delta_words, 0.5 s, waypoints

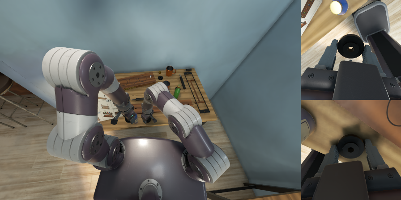R -22 872 370, 0 100 0, 66 0 75, 61. L -133 641 277, 0 100 0, 75 0 -66, 57. Base. Camera 886, 0 84 54, 100 0 0

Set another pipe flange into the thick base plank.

R left 1 up 7 tipaway 0 close 17 L left 5 up 7 away 8 ccw 3 close 13
